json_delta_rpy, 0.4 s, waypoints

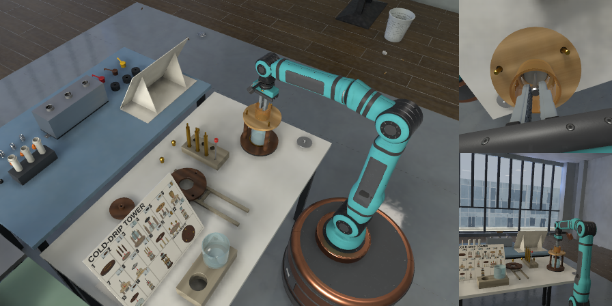R 614 -76 239, 0 0 -100, 99 -12 0, 13. Base. Camera 39 1045 1340, 37 -55 -75, -82 -58 2

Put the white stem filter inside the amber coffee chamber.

{"arm": {"position": {"x": 0.0, "y": -0.5, "z": -8.1}, "rotation": {"roll": -0.1, "pitch": -0.1, "yaw": 0.0}, "grip": 0.00}}
